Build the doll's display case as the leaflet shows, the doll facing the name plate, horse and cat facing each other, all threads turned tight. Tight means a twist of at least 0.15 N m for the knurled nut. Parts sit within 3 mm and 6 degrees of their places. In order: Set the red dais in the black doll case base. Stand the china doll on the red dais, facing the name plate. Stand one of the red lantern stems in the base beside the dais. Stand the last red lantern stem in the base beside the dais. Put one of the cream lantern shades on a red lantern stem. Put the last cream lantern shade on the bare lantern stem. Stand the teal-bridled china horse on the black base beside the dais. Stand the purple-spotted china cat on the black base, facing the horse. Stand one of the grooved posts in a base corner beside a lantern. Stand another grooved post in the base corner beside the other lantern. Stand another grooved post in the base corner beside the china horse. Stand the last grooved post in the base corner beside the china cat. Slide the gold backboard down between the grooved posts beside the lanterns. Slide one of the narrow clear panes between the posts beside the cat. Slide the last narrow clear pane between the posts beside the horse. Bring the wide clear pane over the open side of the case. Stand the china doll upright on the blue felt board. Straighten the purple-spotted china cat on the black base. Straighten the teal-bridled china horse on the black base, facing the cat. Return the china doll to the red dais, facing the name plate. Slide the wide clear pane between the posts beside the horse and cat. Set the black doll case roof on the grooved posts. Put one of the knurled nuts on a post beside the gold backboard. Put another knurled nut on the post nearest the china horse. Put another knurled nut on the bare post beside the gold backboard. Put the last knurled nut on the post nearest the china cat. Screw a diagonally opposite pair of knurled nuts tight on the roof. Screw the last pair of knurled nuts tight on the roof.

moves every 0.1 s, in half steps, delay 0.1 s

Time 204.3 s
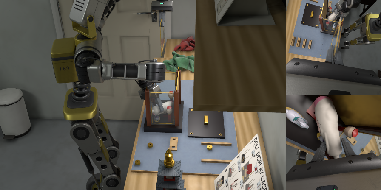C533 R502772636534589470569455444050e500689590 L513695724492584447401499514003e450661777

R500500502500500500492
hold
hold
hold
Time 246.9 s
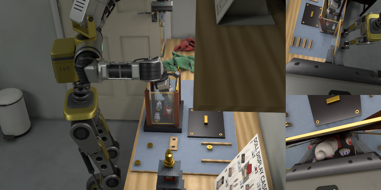C533 R519760645532595503489506401105e495680577 L513695724492584447401499514003e450661777

R500500502
R501500504
R501502504
R501502504
R501502504
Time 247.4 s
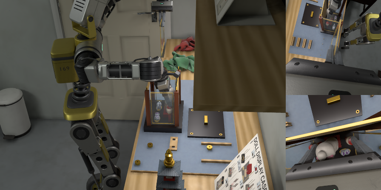C533 R519760645532595502489506401105e496680578 L513695724492584447401499514003e450661777

R501502504
R501502504
R501502506
R501502506
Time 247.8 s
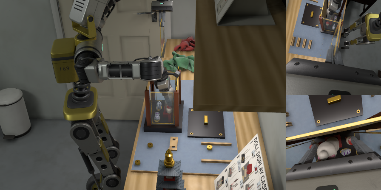C533 R519761646532595502489506401105e496680579 L513695724492584447401499514003e450661777

R501502504
hold
R500500502
hold
hold
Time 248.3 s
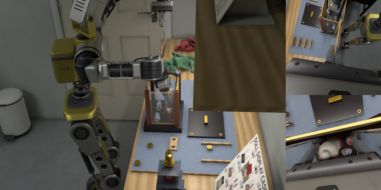C533 R519761647532595502489506401105e496680580 L513695724492584447401499514003e450661777

R500468500 L500470498
R500432500e488460487 L497440490
R500408498e482444486 L490432467
R499400496 L485438443
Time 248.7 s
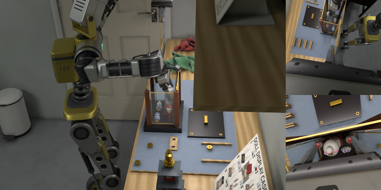C533 R519751647532595503489506401105e495676578 L512686722492584447401499514003e451659775

R499408490501506506500 L480450422
R499420478499510510500 L476462408
R504432449499510510500 L474476403498498498500e516486480
R507442425499510510500 L471484399e524496479
